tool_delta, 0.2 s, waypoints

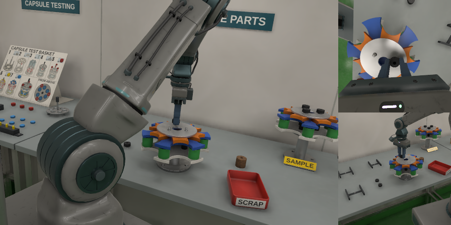R 52 321 939, -1 100 1, 4 -1 100, 25. Base. Camera 476, 3 30 95, 100 -8 0

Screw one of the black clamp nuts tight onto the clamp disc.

R500500502499500561475 B500500500
